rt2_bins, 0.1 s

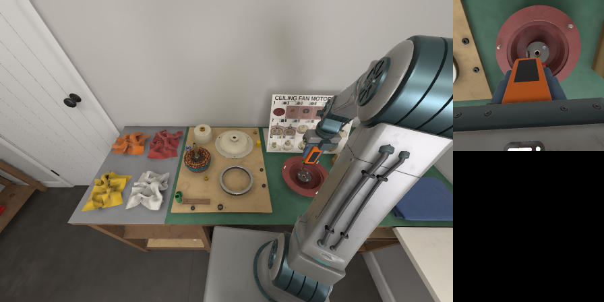R 458 -141 183, -1 0 -100, 9 -100 0, 42. Base. Camera 0 158 716, 64 7 -77, 10 -99 0

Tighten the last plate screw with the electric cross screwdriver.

0 128 128 130 128 128 128 181 128 128 128
